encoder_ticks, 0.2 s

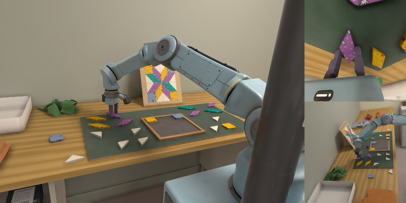R joints -9 68 29 54 -50 75 -34, 705 233 26, 0 1 -100, -73 68 1, 32. Torso joints 434. Base. Camera -214 424 405, 87 -37 -32, -38 -92 4
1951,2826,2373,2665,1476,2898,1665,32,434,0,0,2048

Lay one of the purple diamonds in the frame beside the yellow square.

1951,2818,2372,2663,1477,2909,1658,29,434,0,0,2048
